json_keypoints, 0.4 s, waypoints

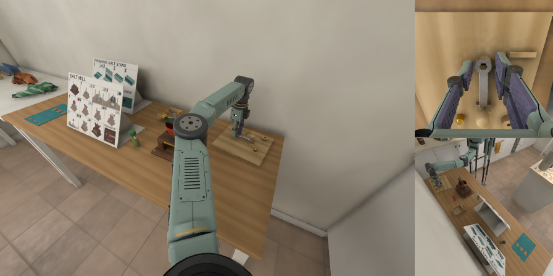R 885 -146 36, 0 0 -100, 83 -56 0, 32. Base. Camera 241 1 534, 76 1 -64, 1 -100 0
{"arm": {"points": [885.3, -146.3, 156.3, 863.6, -131.7, 36.3, 906.9, -160.9, 36.3]}, "base": [0.0, 0.0, 0.000]}

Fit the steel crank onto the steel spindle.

{"arm": {"points": [885.1, -145.4, 148.9, 863.5, -130.9, 28.9, 906.8, -160.1, 28.9]}, "base": [-0.1, 0.0, 0.000]}
